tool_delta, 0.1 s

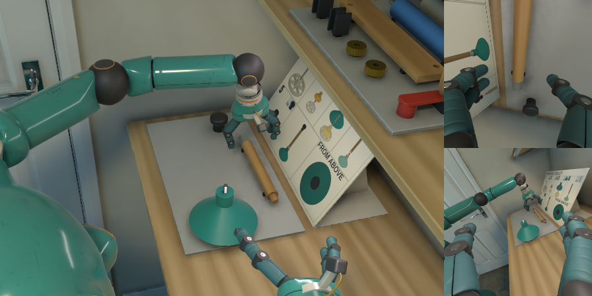R 121 640 561, -17 10 98, 94 32 13, 126, tips 0 -75 146, 12 74 147, -12 74 147. L 103 853 1090, 11 97 23, -94 18 -28, 89, tips 0 54 146, 12 -53 146, -12 -53 147. Base. Camera 944, 2 63 77, 100 -3 0

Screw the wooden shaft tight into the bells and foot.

R500500500 L505500508500500500494t500496500i500505500m500504500 B500500500
